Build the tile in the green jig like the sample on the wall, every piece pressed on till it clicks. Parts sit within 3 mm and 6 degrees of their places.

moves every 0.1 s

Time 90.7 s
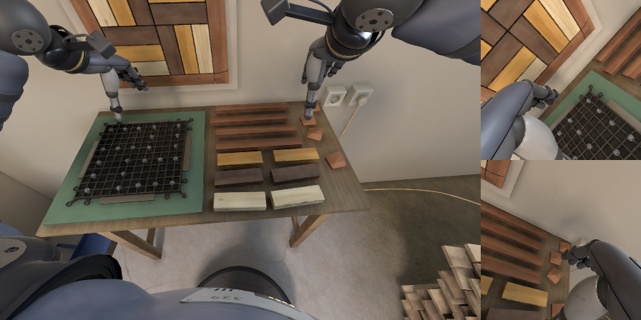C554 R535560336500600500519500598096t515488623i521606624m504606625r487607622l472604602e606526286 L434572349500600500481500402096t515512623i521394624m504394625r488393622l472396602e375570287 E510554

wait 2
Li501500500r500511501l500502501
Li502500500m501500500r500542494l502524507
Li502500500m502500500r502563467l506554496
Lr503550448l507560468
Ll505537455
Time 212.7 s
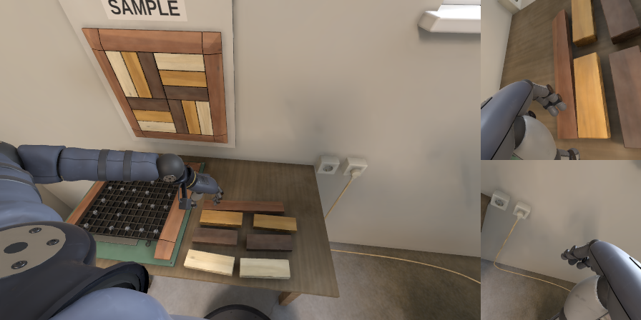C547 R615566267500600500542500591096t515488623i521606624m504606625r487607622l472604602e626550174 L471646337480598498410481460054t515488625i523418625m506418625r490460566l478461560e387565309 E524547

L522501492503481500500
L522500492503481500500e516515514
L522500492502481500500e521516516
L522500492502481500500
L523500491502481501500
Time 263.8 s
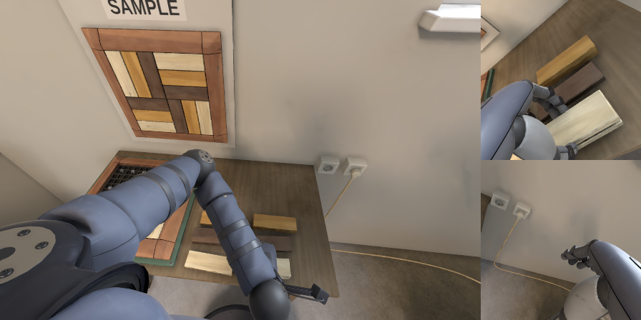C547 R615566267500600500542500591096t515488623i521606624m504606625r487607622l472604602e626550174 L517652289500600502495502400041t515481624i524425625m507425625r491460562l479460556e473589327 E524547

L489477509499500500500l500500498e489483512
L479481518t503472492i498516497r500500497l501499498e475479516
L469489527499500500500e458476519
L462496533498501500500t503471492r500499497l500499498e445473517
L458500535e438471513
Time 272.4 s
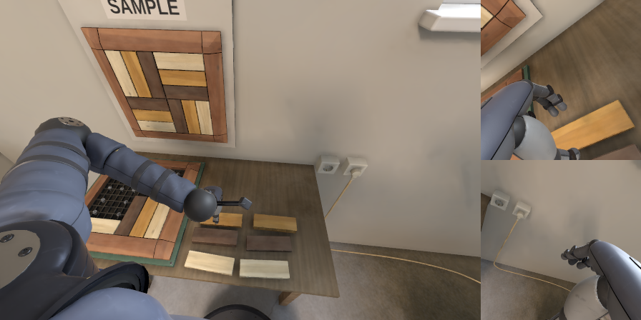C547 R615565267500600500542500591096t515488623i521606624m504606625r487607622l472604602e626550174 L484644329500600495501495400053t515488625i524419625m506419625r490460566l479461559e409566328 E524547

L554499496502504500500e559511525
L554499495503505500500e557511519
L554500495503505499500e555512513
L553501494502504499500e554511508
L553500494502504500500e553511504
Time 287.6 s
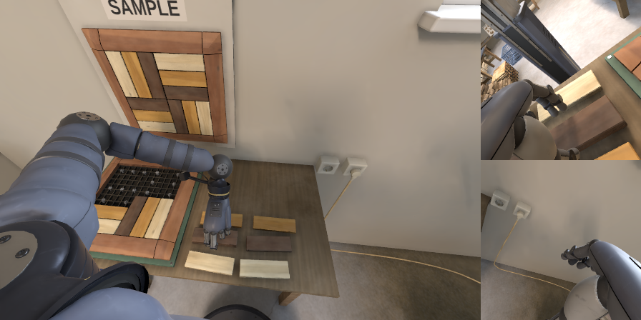C547 R615566267500600500542500591096t515488623i521606624m504606625r487607622l472604602e626550174 L479650313500600498509502600053t515488624i524419625m506419625r490460566l479461560e417566332 E524547

hold
hold
L500507501e504500502
L499513501
L499513500
L500509500
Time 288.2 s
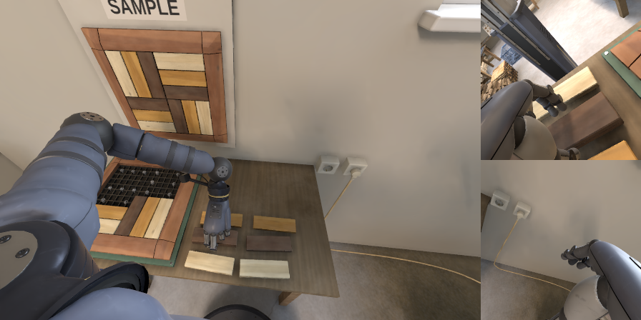C547 R615565267500600500542500591096t515488623i521606624m504606625r487607622l472604602e626550174 L479653313500600498509502600053t515488624i524419625m506419625r490460566l479461560e418566332 E524547

L500505500
hold
hold
Lt500496500i500504500m500504500
L500500500t500488500i500512500m500512500
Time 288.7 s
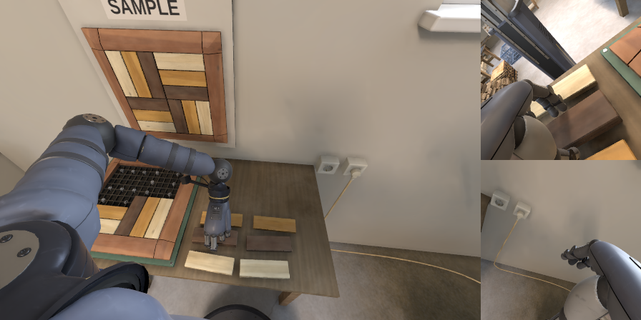C547 R615565267500600500542500591096t515488623i521606624m504606625r487607622l472604602e626550174 L479654313500600498509502600049t515485625i524422625m506421625r490460566l479461560e419567332 E524547

Li500512500m500512500
L500501500t500500499i499500500m500501500
Lt501489498i499502499m500502498r500500499l500500499
Lt502477495i499507498m500507497r500500497l500500497
L500498500t503471493i499512498m500512496l501500497
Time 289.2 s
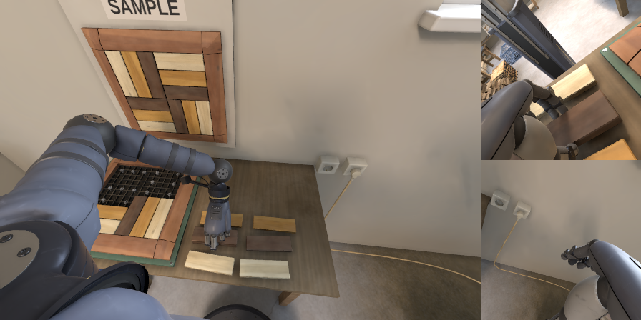C547 R615565267500600500542500591096t515488623i521606624m504606625r487607622l472604602e626550174 L479655313500600498509502600042t515481624i524425625m506425625r490460564l479461558e419567332 E524547

L499488500i499513497r500500497
L498479500500498501500t502472493i499516497m500515496r500500497l501499497
L492478502500493501500r500500497
L486481505501487500500r500500497l500500498
L482489506501483500500t502471492i498514497r500500497l500500498
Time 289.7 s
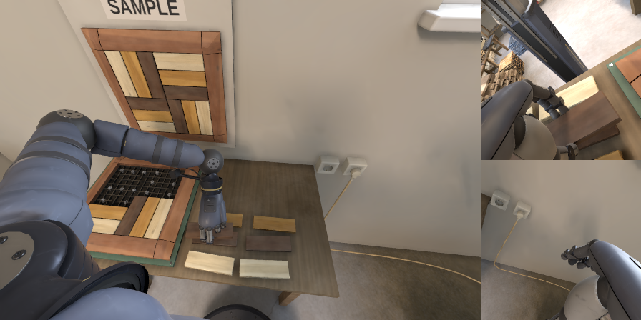C547 R615566267500600500542500591096t515488623i521606624m504606625r487607622l472604602e626550174 L475645315500600499496501600041t515482624i524426625m507425625r491460560l479461554e411563330 E524547

L480496506501482500500
L480499506501482500500e472492482
L480500507501481500500t503471492r499499498l500499499
L480500507501481501500
L480500506501482501500
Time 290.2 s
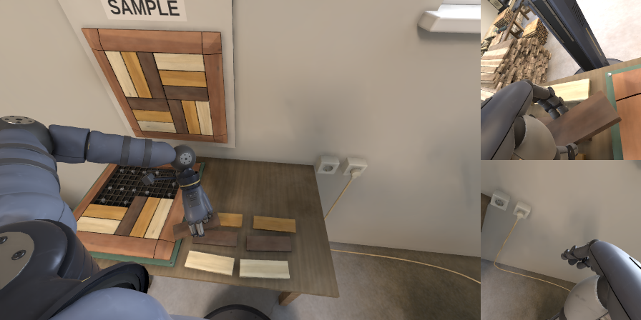C547 R615566267500600500542500591096t515488623i521606624m504606625r487607622l472604602e626550174 L464645318499600501462499592041t515481624i524426625m507425625r490460557l479459552e396560320 E524547

L481500507502482501500r500498499l500499499
L480500507502481501500
L480500506501481501500
L480500506501482500500
L481500507501482500500
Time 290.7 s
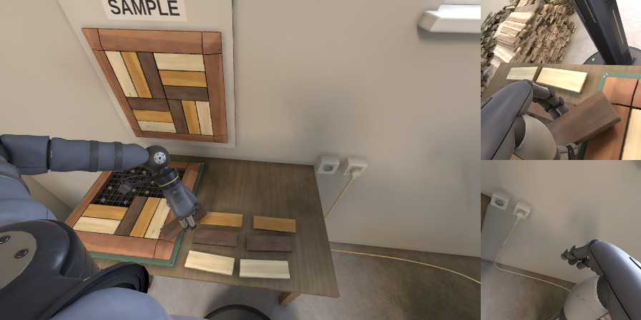C547 R615566267500600500542500591096t515488623i521606624m504606625r487607622l472604602e626550174 L454645322498600502433497574041t515481624i524426625m507425625r490458556l478458551e384557308 E524547

L480499507501481501500
L480500507501481502500
L480500506501482501500
L481500506501482501500
L481500507501482501500
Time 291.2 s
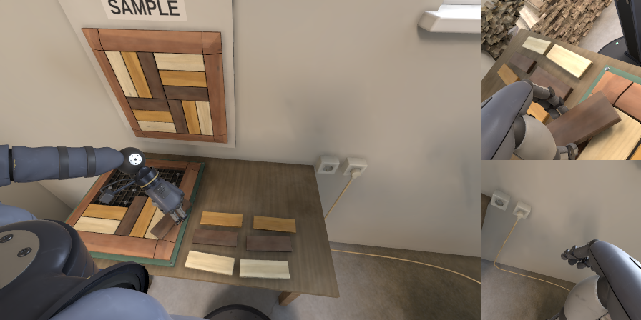C547 R615566267500600500542500591096t515488623i521606624m504606625r487607622l472604602e626550174 L443645326495600503412494546041t515481624i524426625m507425625r490458556l478458551e377554296 E524547

L480500507501481501500
L480500507500481501500
L480499507500482502500
L481499507500482502500e493497482
L481500507501481501500e493498482
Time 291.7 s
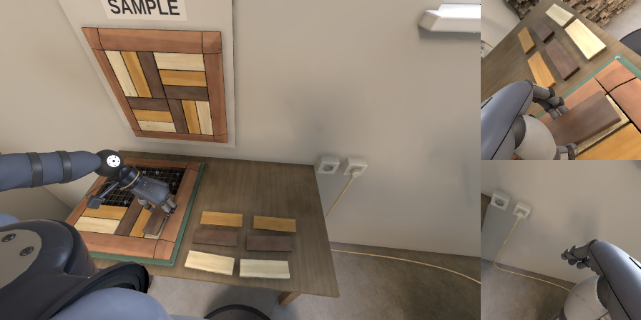C547 R615565267500600500542500591096t515488623i521606624m504606625r487607622l472604602e626549174 L432645330492600501401492513041t515481624i524426625m507425625r490458556l478458551e372551286 E524547

L481500507501481501500e493498483
L480500506500482501500e495497484
L480500507500482502500e496497486
L480500507500482502500e497496487
L481499507500481501500e497497487
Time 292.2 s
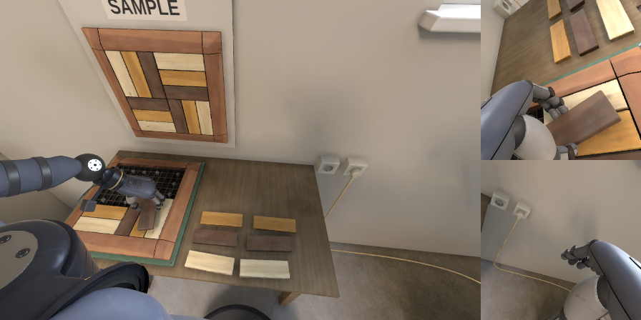C547 R615565267500600500542500591096t515488623i521606624m504606625r487607622l472604602e626550174 L422645334489599497403489479041t515481624i524426625m507425625r490458556l478458551e370549278 E524547

L481499507500481501500
L480500507500482501500t504471492m498515495r500499499
L480500507500482502500
L480500507499481502500
L480500507499481501500
